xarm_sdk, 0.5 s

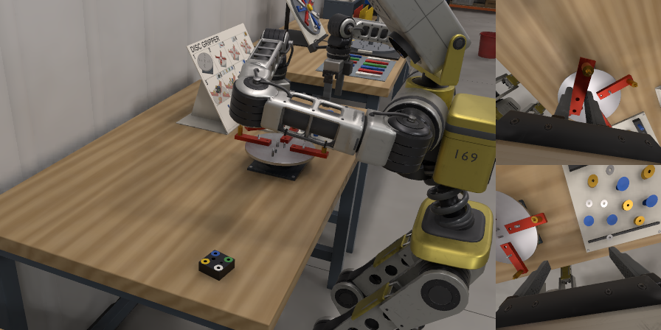R 326 -277 162, 0 0 -100, 0 -100 0, 110. L 410 5 161, 0 0 -100, 73 -69 0, 24. Base. Camera -48 1157 662, 36 -81 -45, -90 -43 5
right.set_servo_cartesian([325.7, -276.5, 162.0, 180.0, 0.1, 0.0])
right.set_gripper_position(850)
left.set_servo_cartesian([410.4, 4.8, 160.8, -179.9, 0.0, 46.7])
left.set_gripper_position(183)
base.move(0.0, 0.0, 0.0)

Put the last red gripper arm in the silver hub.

right.set_servo_cartesian([324.7, -277.5, 162.0, 180.0, 0.0, 0.0])
left.set_servo_cartesian([410.4, 3.3, 161.8, -179.8, -0.1, 46.7])
left.set_gripper_position(0)
base.move(0.0, 0.0, 2.9)
